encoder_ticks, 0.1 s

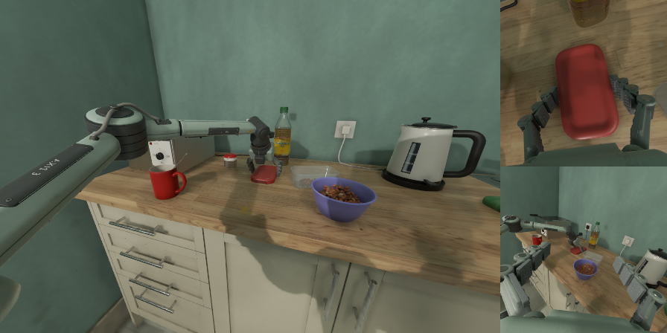R joints 30 70 44 138 -72 70 26, 362 -223 1235, 76 65 -7, 64 -76 -6, 116. L joints 108 26 -109 68 -95 60 45, 807 162 926, 58 0 -82, 0 -100 0, 97. Torso joints 286. Head 17 20. Camera 157 28 1188, 90 28 -34, 30 -95 0
2389,2839,2547,3622,1231,2845,2344,116,3281,2349,805,2818,966,2730,2563,97,286,2245,2273

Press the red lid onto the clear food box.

2389,2839,2547,3621,1231,2845,2344,116,3281,2349,805,2818,966,2730,2563,87,286,2245,2273
